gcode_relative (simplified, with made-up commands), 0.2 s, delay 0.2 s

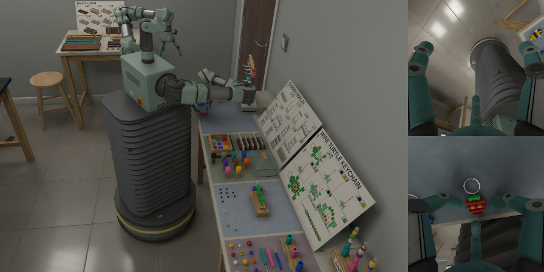R 322 -87 812, 0 0 -100, -95 -31 0, 48, tips 0 -32 133, 28 16 132, -28 16 133. L 328 318 1036, 0 0 -100, 76 -65 0, 142, tips 0 82 146, 71 -41 147, -71 -41 147. Base. Camera -670 -1365 1867, 49 63 -61, 80 -60 3

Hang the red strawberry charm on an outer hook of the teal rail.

T1 G91 G1 X0.1 Y-0.2 Z-2.2
